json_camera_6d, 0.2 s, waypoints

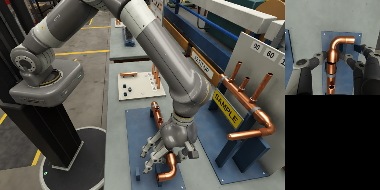R 101 223 522, -7 86 51, -99 1 -16, 31, tips 0 -27 174, 30 94 176, 0 27 177, -30 95 176. Camera 587, -1 -75 -66
{"arm": {"position": [0.101, 0.223, 0.522], "rotation": [0.142, 0.515, -0.845, -0.987, 0.012, -0.158], "gripper": 0.031, "thumb": [0.000, -0.027, 0.174], "index": [0.030, 0.094, 0.176], "middle": [0.000, 0.027, 0.177], "ring": [-0.030, 0.095, 0.176]}}

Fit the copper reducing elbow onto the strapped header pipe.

{"arm": {"position": [0.102, 0.231, 0.531], "rotation": [0.142, 0.510, -0.848, -0.988, 0.017, -0.155], "gripper": 0.017, "thumb": [0.000, 0.000, 0.163], "index": [0.030, 0.094, 0.176], "middle": [0.000, -0.016, 0.156], "ring": [-0.030, 0.095, 0.176]}}
